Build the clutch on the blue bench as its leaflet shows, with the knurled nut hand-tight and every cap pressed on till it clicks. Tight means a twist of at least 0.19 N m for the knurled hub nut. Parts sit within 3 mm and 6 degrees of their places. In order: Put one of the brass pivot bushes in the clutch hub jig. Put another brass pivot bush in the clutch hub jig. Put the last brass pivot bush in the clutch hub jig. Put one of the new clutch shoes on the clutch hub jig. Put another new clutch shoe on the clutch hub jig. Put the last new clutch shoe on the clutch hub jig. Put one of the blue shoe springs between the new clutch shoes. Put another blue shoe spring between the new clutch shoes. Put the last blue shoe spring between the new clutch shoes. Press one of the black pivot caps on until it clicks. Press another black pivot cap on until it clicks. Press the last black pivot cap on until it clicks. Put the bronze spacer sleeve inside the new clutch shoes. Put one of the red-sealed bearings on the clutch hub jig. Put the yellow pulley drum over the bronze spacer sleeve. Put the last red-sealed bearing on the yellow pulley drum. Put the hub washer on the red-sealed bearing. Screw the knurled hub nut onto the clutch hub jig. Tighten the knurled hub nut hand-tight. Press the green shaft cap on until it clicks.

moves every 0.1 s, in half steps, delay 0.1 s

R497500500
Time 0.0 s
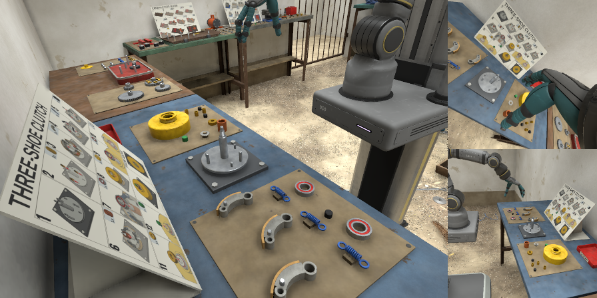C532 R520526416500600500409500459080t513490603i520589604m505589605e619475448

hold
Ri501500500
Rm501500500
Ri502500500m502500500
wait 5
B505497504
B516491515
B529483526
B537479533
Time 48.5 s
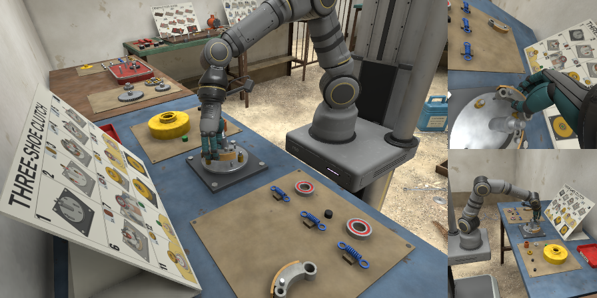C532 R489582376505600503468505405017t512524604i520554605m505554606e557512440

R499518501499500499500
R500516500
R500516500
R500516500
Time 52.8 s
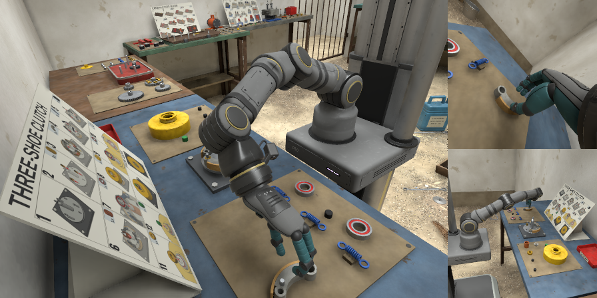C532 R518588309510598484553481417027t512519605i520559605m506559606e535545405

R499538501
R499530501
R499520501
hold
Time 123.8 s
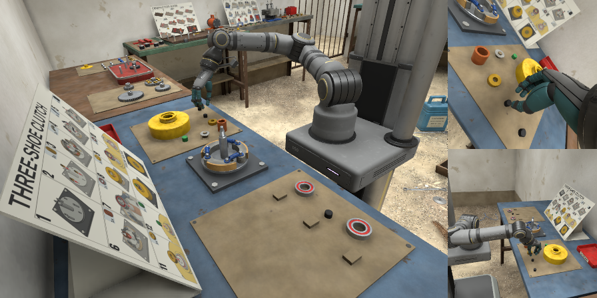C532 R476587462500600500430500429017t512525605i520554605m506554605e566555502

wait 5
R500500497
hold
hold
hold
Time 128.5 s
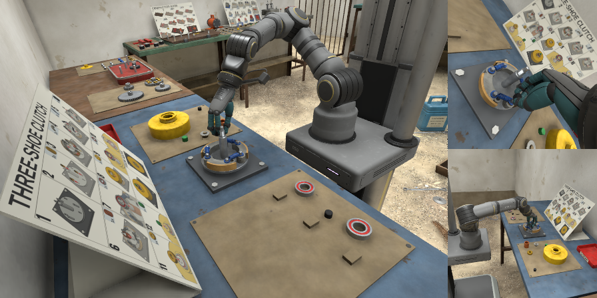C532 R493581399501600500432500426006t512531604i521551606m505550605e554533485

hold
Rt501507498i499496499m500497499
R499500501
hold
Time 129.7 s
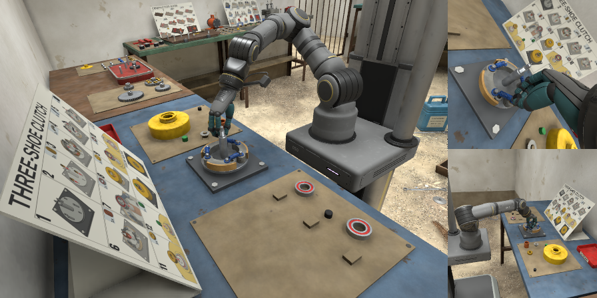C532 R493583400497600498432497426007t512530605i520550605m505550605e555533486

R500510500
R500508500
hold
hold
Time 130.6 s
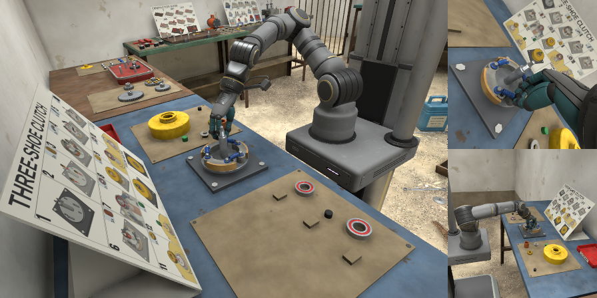C532 R493585400497600498432497426006t512531604i520550605m505550605e555533486

R499512499t503517493i498489496
R499514499t503519492i498488495m500491496
R500516500t503522491i497487495m500490496
Rt503523490
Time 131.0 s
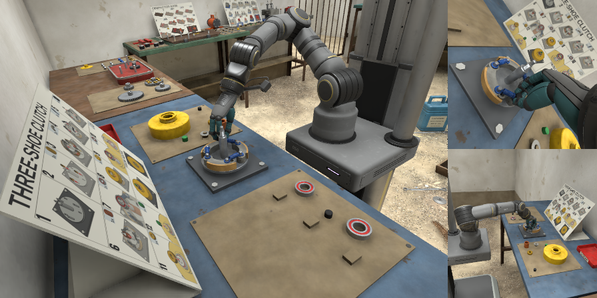C532 R493585400497600498432496426005t513531604i521550605m505549605e555533486

R500508500i497488495
R500502500
R500498500
R499494499e497506503
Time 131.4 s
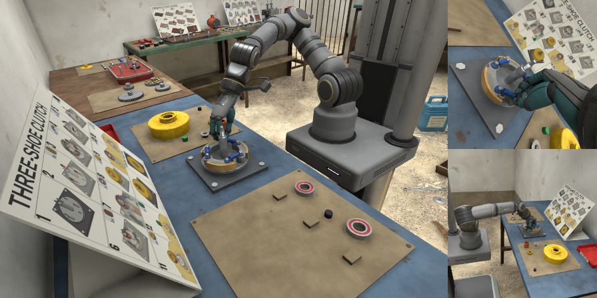C532 R493585400497600498432496426005t513531604i520550605m505549605e555533486

R499494499
hold
hold
Rt502517493i498490496m499492496
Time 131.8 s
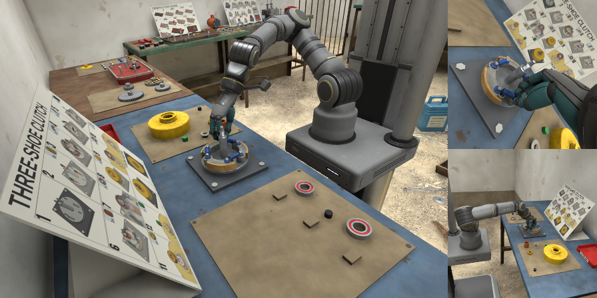C532 R493585400497600498432497426005t513531604i520550605m506549606e555534486

R499498499t501506498i499497499m500497499
Rt500499500i500501500m500501500
R500496500t500499500i500502500
R500492500t500499500i500502500m500502500
R499488501t500499500i500502500m500503500
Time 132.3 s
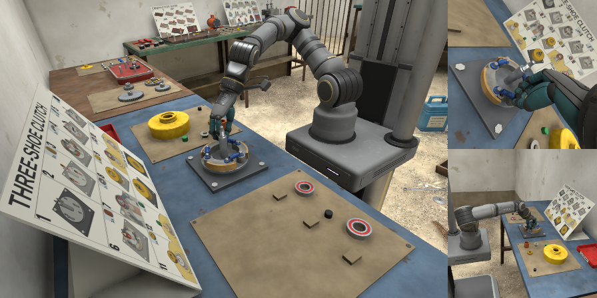C532 R493584400497600498432497426010t513529605i521552605m505551606e555534486

R495474511500502500500t500494500i500505500m500506500
R491464527500506500500t500493499i500506500m500506499
R482468557500510500500t500494500i499503500m500504499
R472480587501516499500t500497500
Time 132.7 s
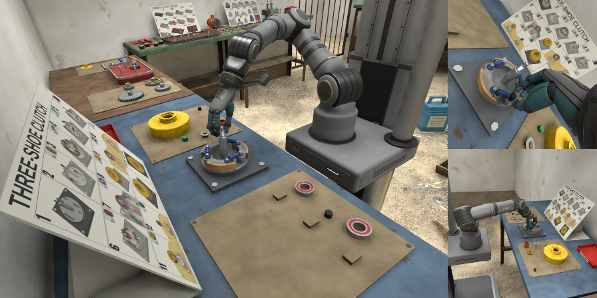C532 R493581402497600498431497427018t513525605i521556605m505556606e556534487

R467494607500520497500
R466502614501522499500i500499500
R463506614501524499500e538524530
R463506614501526499500m500499500e535522525
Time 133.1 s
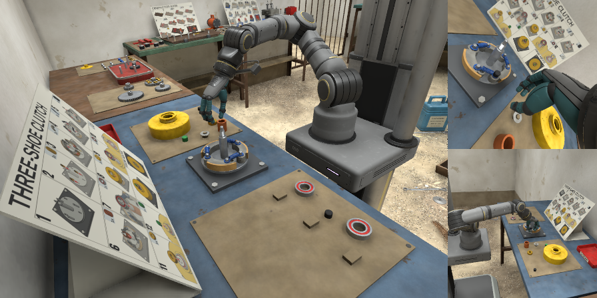C532 R488578419498600498424497435023t513522605i520557605m505557605e563538493

R463508614501526499500e530520520
R463508617501526499500
R463508617501526499500
R463508614501526499500
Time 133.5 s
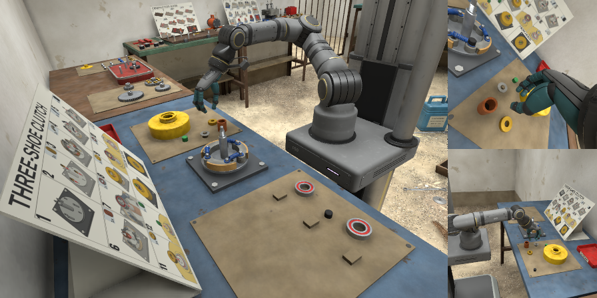C532 R481580440498600499415498448022t513522605i520556605m505556605e569541497

R463508614501524499500
R465510613501524499500e506514508
R466512611501522499500e500518508
R467518604501520499500e496518507
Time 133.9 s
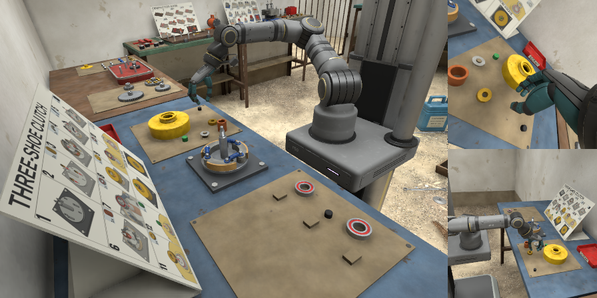C532 R475581461499600499408499462022t513522605i520556605m505556605e572544499

R472524584501516499500e494516506
R480526558503512500500e494512506
R489522531503508500500
R496514513
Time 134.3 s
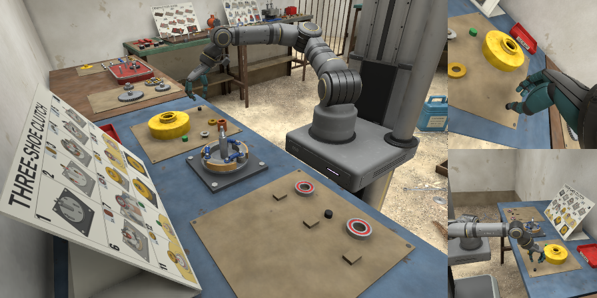C532 R470586477500600500404500472022t513522605i520556605m505556605e571547500

hold
R499502499500500500500
R499500499
hold
hold
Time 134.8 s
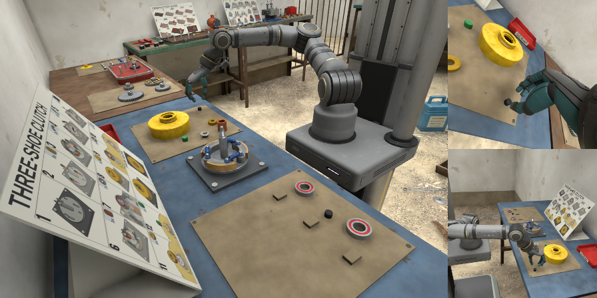C532 R469587478500600500404500473022t513522605i520556605m505556605e571547501

hold
R499514499
R497530500
R499542501
R499540501
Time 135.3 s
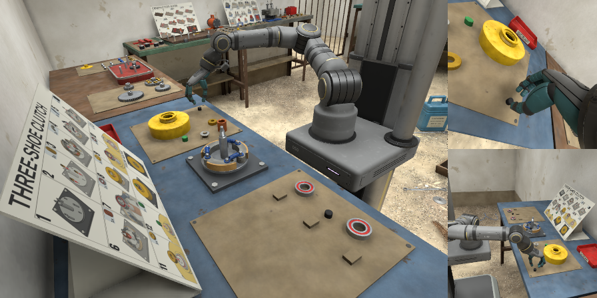C532 R469590478500600500404500473022t513522605i520556605m505556605e571548501

R500532500
R499522499
hold
hold
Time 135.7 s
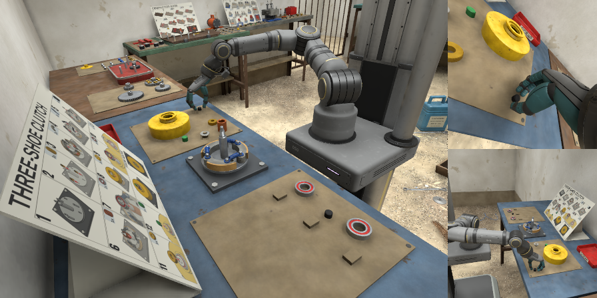C532 R469595479500600500404500473022t513522605i520556605m505556605e571549501

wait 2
Rt500506500i500495500m500495500
hold
Ri500495500m500495500
Rt500505500i500495500m500495500
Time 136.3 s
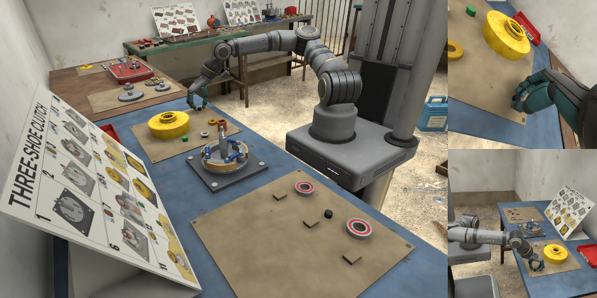C532 R469596479500600500404500473015t513525605i520553605m505553605e571549501

Rt500505500i500495500m500495500
Rt500500499i500494500m500495500
Rt500504498i499498499m500499499
Rt501509497i499497498m500498498
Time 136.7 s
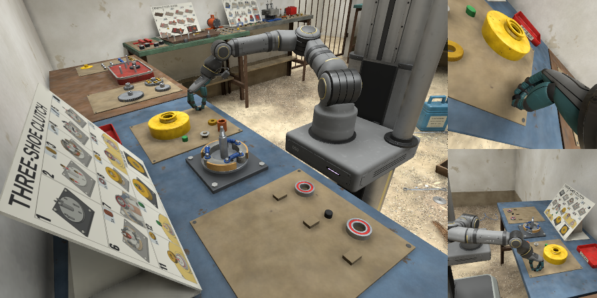C532 R469596479500600500404500473009t513527605i520549606m505549606e571549501

R501488493t501514496i499497498m500497498
R502468480
R506454456t501511497i499495498e500476489
R510452426i499494498m499495498e498468484
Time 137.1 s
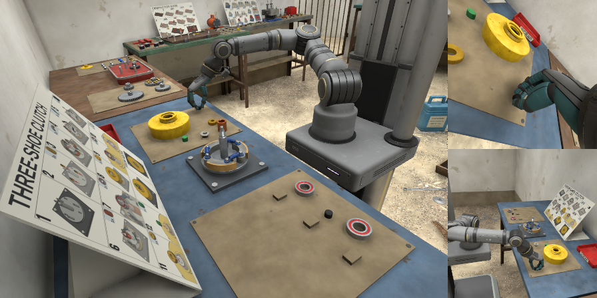C532 R469592477500600500404500473007t513530604i520550605m506550605e571547500

R512458401e495460479
R514462386500502500500e489454473
R517468381
R517470381
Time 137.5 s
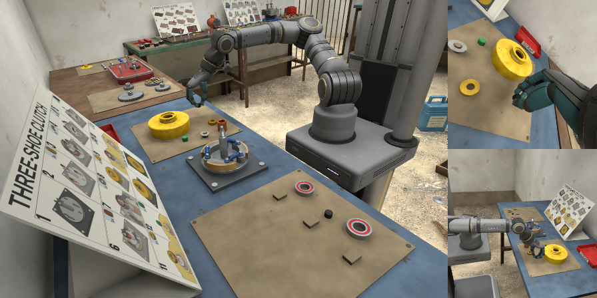C532 R472585460500600500403500474007t513530604i521550605m505549605e569539496

R517472381
R515472379
R517472381e471458455
R517470381500502500500e469460451
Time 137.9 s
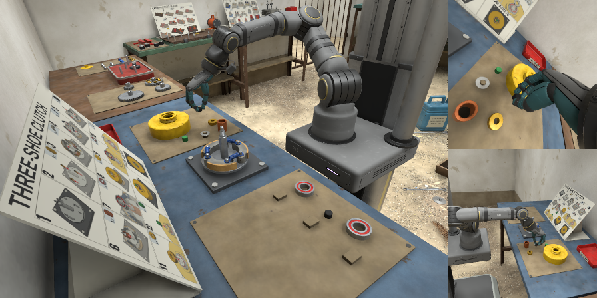C532 R475580441500600500403500474007t513530604i521550605m505549605e566532490

R517472381
R517472381
R517472381
R516470382
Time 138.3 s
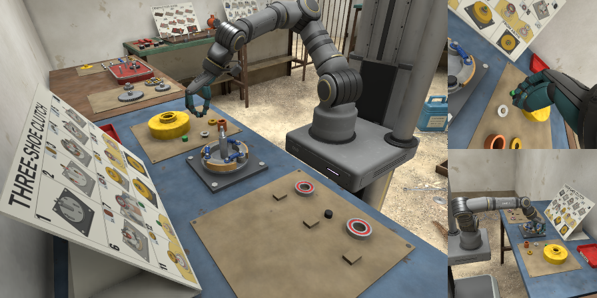C532 R478575420500600501403500475007t513530604i521550605m505549605e561525481

R517474381499502501500
R517480381e470472424
R516500385e467480424
R514524395
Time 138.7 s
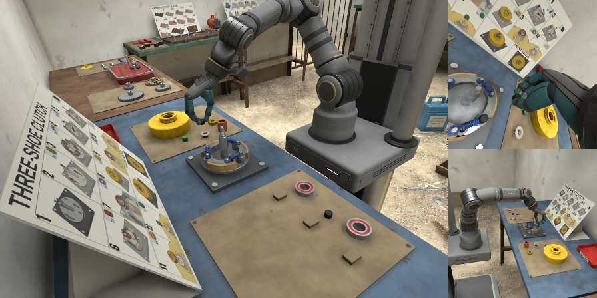C532 R481571398500600500403500476007t513530604i521550605m505549605e556519467

R511544419
R506554450
R502546477
R501530493
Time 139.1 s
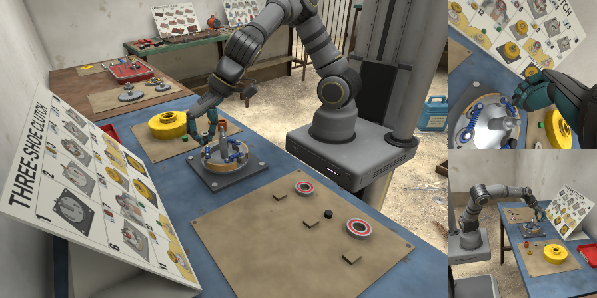C532 R483577383500600500403500476007t513530604i521550605m505549605e551517456

R501514499499500499500
hold
hold
Rt502509497i498493498
